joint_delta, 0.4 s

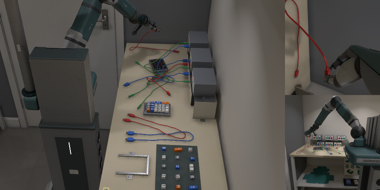R joints 34 34 100 -15 -64, 621 -401 194, 17 -76 -62, 98 22 0, 4, tips 16 33 125, 16 59 125, 6 45 63. Torso joints 665. Base. Camera -1376 -426 1184, 80 5 -60, 6 -100 0

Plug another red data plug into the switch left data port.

R501496504498500496t501513496i502489496m500500500 B485500500
